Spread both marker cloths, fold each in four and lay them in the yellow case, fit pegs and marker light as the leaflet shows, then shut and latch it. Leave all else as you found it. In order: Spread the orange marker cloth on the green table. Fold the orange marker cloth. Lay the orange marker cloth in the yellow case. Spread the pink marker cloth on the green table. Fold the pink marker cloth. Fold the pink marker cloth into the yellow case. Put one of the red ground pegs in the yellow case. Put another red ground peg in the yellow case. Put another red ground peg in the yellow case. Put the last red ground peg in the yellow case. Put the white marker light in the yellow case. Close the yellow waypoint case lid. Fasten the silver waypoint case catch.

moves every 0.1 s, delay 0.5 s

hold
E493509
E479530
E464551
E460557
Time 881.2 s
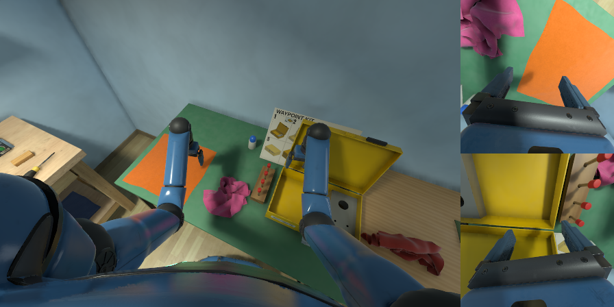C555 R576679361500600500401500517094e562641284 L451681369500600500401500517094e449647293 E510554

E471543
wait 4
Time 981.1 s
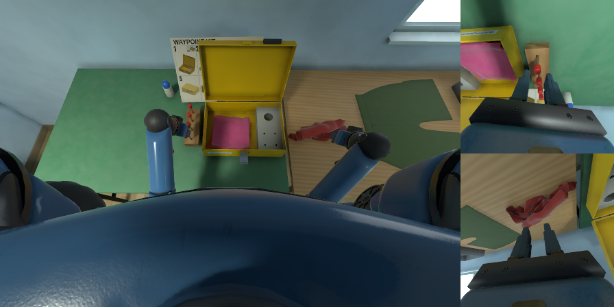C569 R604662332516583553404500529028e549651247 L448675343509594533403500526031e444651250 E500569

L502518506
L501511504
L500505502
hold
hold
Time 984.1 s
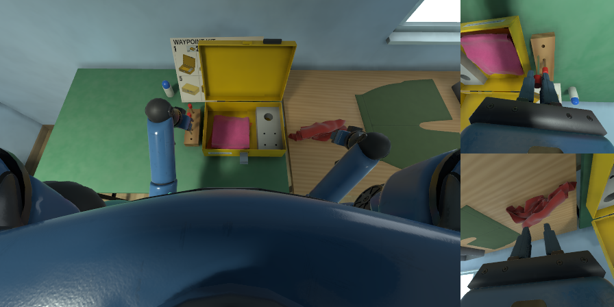C569 R604662332516583553404500529028e549651247 L456666348513594532406502534016e445651260 E500569

L563501503500525503500
L563502502499524504500
L563502501498524504500
L563502500498524503500
L563503501498523501500
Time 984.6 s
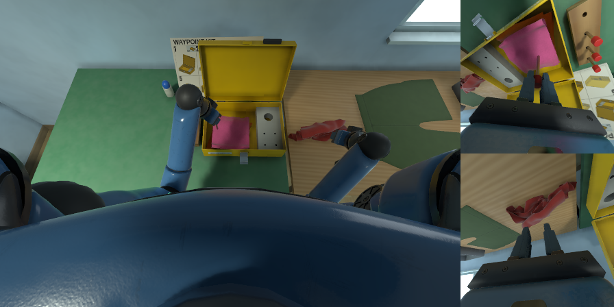C569 R604662332516583553404500529028e549651247 L489661350525594525428500570016e452648272 E500569

L563504502499522499500
L561506503500521497500
L557509503501519495500
L545513503501515495500
L531516503501510496500
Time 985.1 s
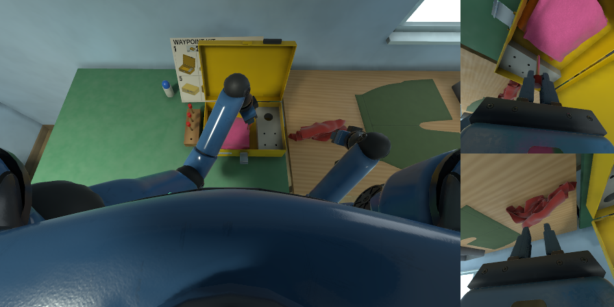C569 R604662332516583553404500529028e549651247 L524662351526596510467500594016e468640286 E500569

L516515502501505497500
L505512501
L500507500
L499503500
hold
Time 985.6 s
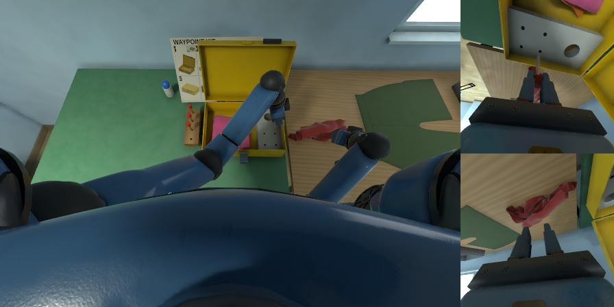C569 R604662332516583553404500529028e549651247 L550667353533594501496500600016e480632293 E500569

hold
hold
L499505501500500503500
L499509502500500506500
L499511502500500505500
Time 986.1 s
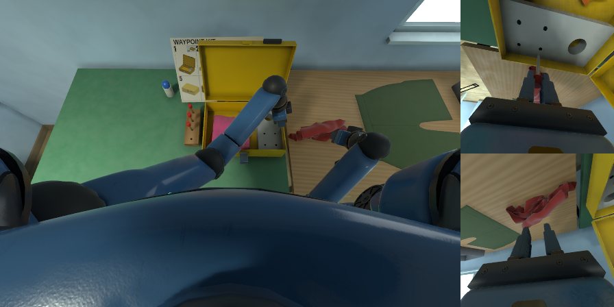C569 R604662332516583553404500529028e549651247 L553672353535594501499500600016e481631293 E500569

L499511501500500503500
L499510500
L500507500
hold
L500501500
L500500500
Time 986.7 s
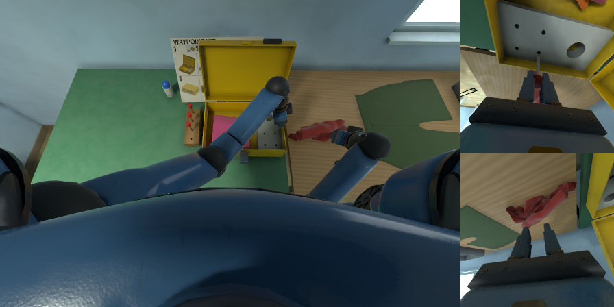C569 R604662332516583553404500529028e549651247 L553676354528596500499500600016e483629294 E500569

hold
L500500500
L499505500
L499511500
L500516500
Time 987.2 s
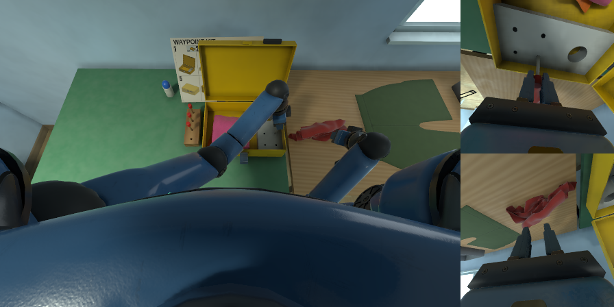C569 R604662332516583553404500529028e549651247 L553679354528596500499500600016e483629294 E500569

L500516499
L500512499
L500508500
hold
hold
hold
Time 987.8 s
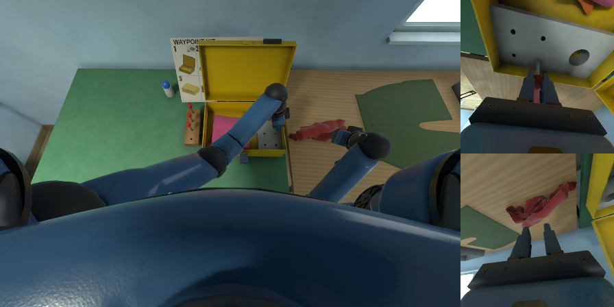C569 R604662332516583553404500529028e549651247 L553684354528596500499500600016e483630294 E500569

hold
L500500500500500500513
hold
hold
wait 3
L499497500
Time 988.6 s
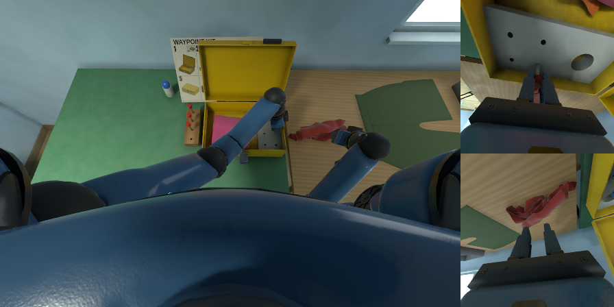C569 R604662332516583553404500529028e549651247 L553687354528596500499500600016e483630294 E500569

L497491500
L493484500
L487477499500498500500
L476476500500494501500
L463483500500488502500
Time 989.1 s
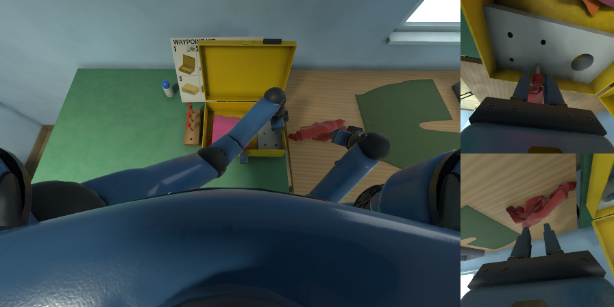C569 R604662332516583553404500529028e549651247 L553687354528596500499500600029e483630294 E500569

L451490501499483502500
L442496501499479502500
L436500501500477502500
L436501501500476502500
L436501502501476501500
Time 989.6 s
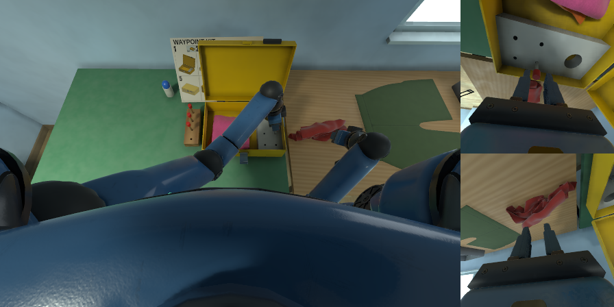C569 R604662332516583553404500529028e549651247 L544677354527596503492499600029e477635290 E500569

L436501502501476500500
L436501501501475500500
L436501501502476500500
L435500502502476499500
L436500502502476498500
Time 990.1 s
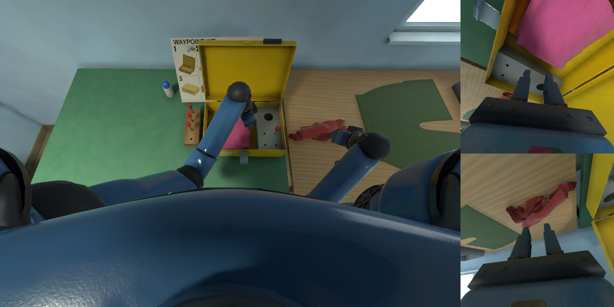C569 R604662332516583553404500529028e549651247 L511675354521597513452499588029e460645279 E500569

L437500502503477498500
L440500502503478498500
L451500501502481498500
L467501501502487499500
L481501501501493500500
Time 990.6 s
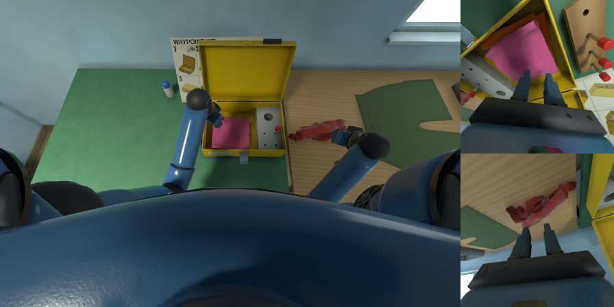C569 R604662332516583553404500529028e549651247 L475675355515596525418498557029e448649268 E500569

L491500500500497500500
L497500500
L499500500
hold
L500500500501499500500
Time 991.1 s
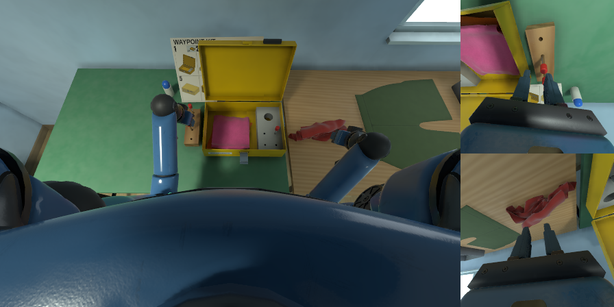C569 R604662332516583553404500529028e549651247 L451675356510594533404500529029e445650263 E500569

hold
L500500500500500500500
L500504501
L501513504
L502521506
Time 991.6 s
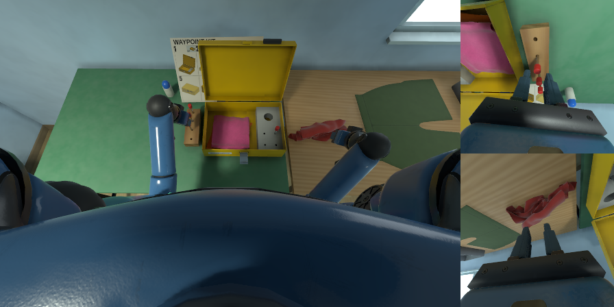C569 R604662332516583553404500529028e549651247 L448675356509594533403500526029e444650262 E500569

L503525508
L502522507
L501515505500500500500
L501508503
hold
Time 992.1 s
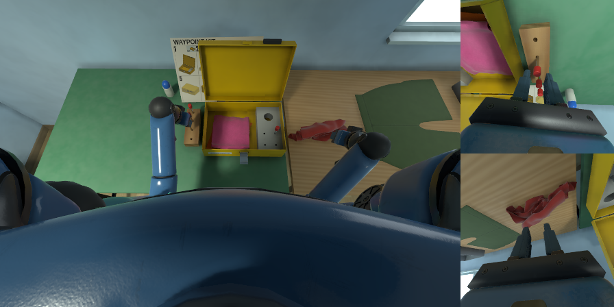C569 R604662332516583553404500529028e549651247 L448679357509594533403500526029e444650262 E500569

hold
L500500500500500500481
hold
hold
hold
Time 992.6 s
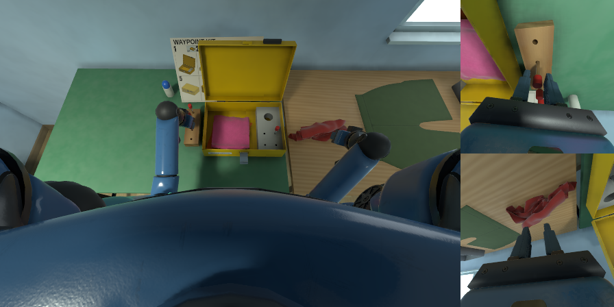C569 R604662332516583553404500529028e549651247 L449688360509594533403500526029e444650262 E500569

hold
hold
hold
L499499499500500500490
hold
L500500500
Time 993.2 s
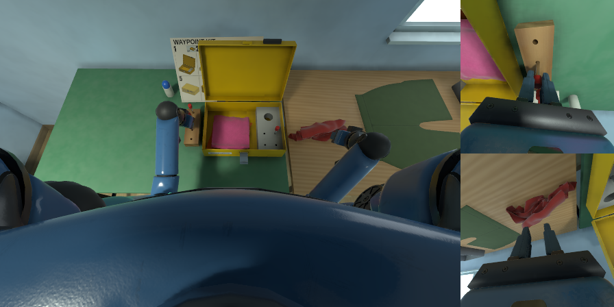C569 R604662332516583553404500529028e549651247 L449688360509594533403500526017e444650262 E500569

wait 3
L500493500
L500484500
L500474500
L501465500
L506462499
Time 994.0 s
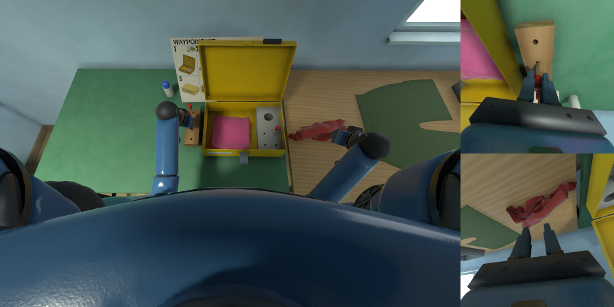C569 R604662332516583553404500529028e549651247 L449688360509594533403500526016e444650262 E500569

L514464499
L529470499
L544477498500500500500
L554484497
L560490496
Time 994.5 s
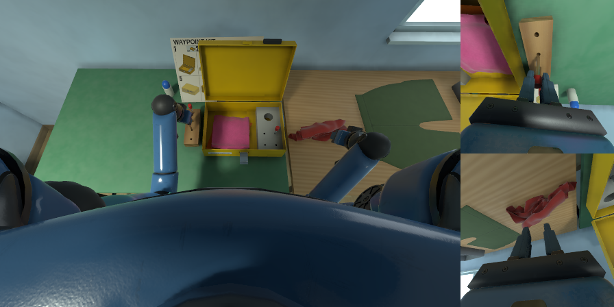C569 R604662332516583553404500529028e549651247 L450677360509594533403500526016e444650265 E500569

L562495496
L563500497
L563502497
L562503496
L562505496
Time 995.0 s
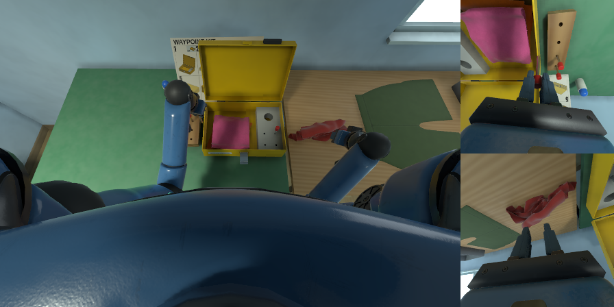C569 R604662332516583553404500529028e549651247 L468662359508594533403499525016e449648272 E500569

L562506497
L561507497
L557508497
L545512497
L531515498
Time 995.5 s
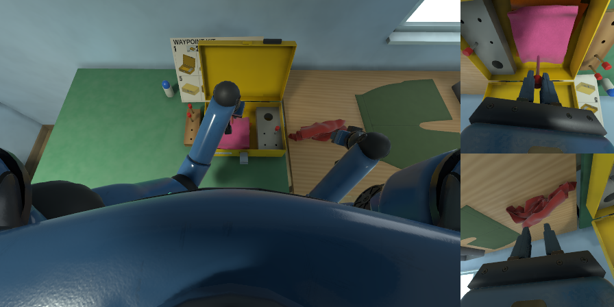C569 R604662332516583553404500529028e549651247 L507663357508594533403499525016e465644279 E500569

L515514500
L504511501500500499500
L499507500
L499503500
hold
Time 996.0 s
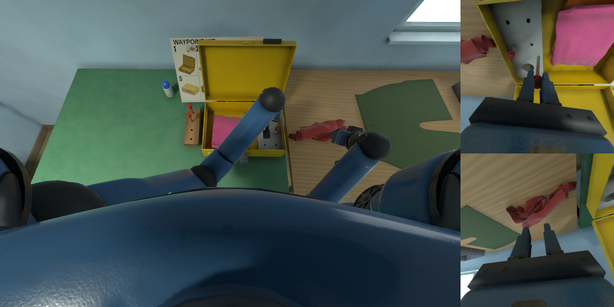C569 R604662332516583553404500529028e549651247 L536668355508594533403499525016e478638282 E500569

hold
hold
L499504499497500501500
L499509498495500501500
L499511498496500501500
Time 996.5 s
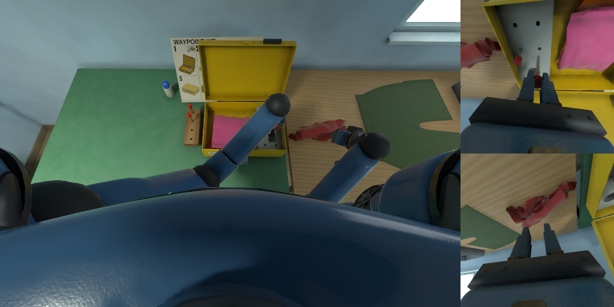C569 R604662332516583553404500529028e549651247 L539672355509594533403500525016e478638282 E500569

L499511499
L500510499499500500500
L500507500
L500503500
hold
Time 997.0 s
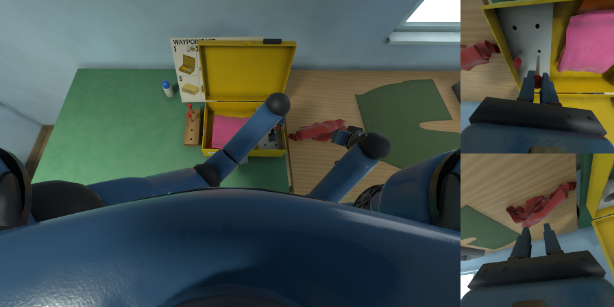C569 R604662332516583553404500529028e549651247 L539675355508595529403500525016e479637283 E500569

L500500500
hold
L500501500
L500505500
L499511499
